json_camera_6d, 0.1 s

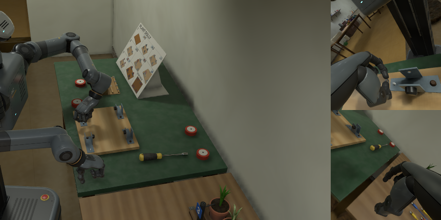R -275 253 1463, -9 81 58, 86 -24 46, 37, tips 17 9 123, 27 83 125, 6 44 75, -13 40 66. L -395 54 1881, -9 81 58, 66 -39 64, 0, tips 17 -33 107, 25 -55 109, 6 -44 65, -13 -42 58. Base. Camera 2022, 9 -81 -58
{"right": {"position": [-0.275, 0.253, 1.463], "rotation": [-0.510, -0.535, 0.673, 0.856, -0.236, 0.461], "gripper": 0.037, "thumb": [0.017, 0.009, 0.123], "index": [0.027, 0.083, 0.125], "middle": [0.006, 0.044, 0.075], "ring": [-0.013, 0.040, 0.066]}, "left": {"position": [-0.395, 0.054, 1.881], "rotation": [-0.750, -0.437, 0.497, 0.656, -0.392, 0.645], "gripper": 0.000, "thumb": [0.017, -0.033, 0.107], "index": [0.025, -0.055, 0.109], "middle": [0.006, -0.044, 0.065], "ring": [-0.013, -0.042, 0.058]}, "base": [0.000, 0.000, 0.000]}

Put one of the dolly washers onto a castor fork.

{"right": {"position": [-0.275, 0.253, 1.463], "rotation": [-0.510, -0.535, 0.673, 0.856, -0.236, 0.461], "gripper": 0.038, "thumb": [0.017, 0.010, 0.123], "index": [0.027, 0.083, 0.125], "middle": [0.006, 0.044, 0.075], "ring": [-0.013, 0.040, 0.066]}, "left": {"position": [-0.395, 0.055, 1.883], "rotation": [-0.750, -0.436, 0.497, 0.655, -0.392, 0.646], "gripper": 0.000, "thumb": [0.018, -0.037, 0.105], "index": [0.025, -0.051, 0.107], "middle": [0.006, -0.044, 0.065], "ring": [-0.013, -0.042, 0.058]}, "base": [0.000, 0.000, 0.000]}
